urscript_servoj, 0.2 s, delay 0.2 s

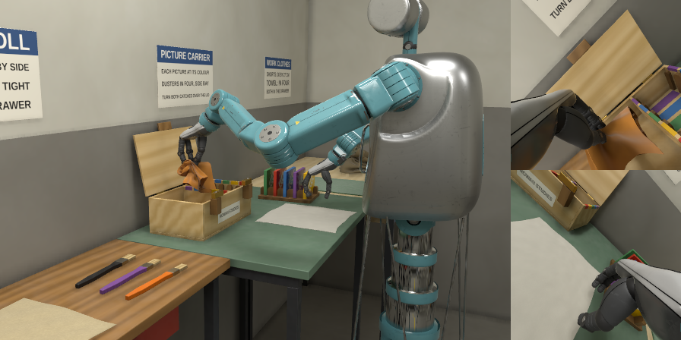R joints 42 63 -78 131 11 -70 82, 372 -240 55, 0 0 -100, 100 -3 0, 53, tips 15 13 124, 21 81 125, 4 81 125. L joints 61 20 -43 79 25 -78 36, 647 169 210, 9 1 -100, -100 -1 -9, 1, tips 11 -34 125, 21 -48 125, 5 -52 126. Torso joints 369. Base. Camera -145 1436 465, 41 -89 -18, -91 -42 1
servoj([0.7341, 1.1006, -1.3700, 2.2816, 0.1916, -1.2147, 1.4272]) # right
rq_move(114) # right
set_thumb([0.015, 0.013, 0.124]) # right
set_index([0.021, 0.081, 0.125]) # right
set_middle([0.004, 0.081, 0.125]) # right
servoj([1.0732, 0.3544, -0.7547, 1.3829, 0.4356, -1.3612, 0.6204]) # left
rq_move(251) # left
set_thumb([0.011, -0.034, 0.125]) # left
set_index([0.021, -0.048, 0.125]) # left
set_middle([0.005, -0.052, 0.126]) # left
set_torso([0.369])
set_base([0.000, 0.000, 0.0000])

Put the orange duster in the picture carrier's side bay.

servoj([0.7329, 1.0995, -1.3708, 2.2789, 0.1902, -1.2126, 1.4277]) # right
rq_move(113) # right
servoj([0.9764, 0.3360, -0.8090, 1.2588, 0.4104, -1.1980, 0.6361]) # left
rq_move(255) # left
set_thumb([0.019, -0.069, 0.110]) # left
set_index([0.018, -0.027, 0.114]) # left
set_middle([0.005, -0.040, 0.119]) # left
set_base([0.000, 0.000, 0.0001])
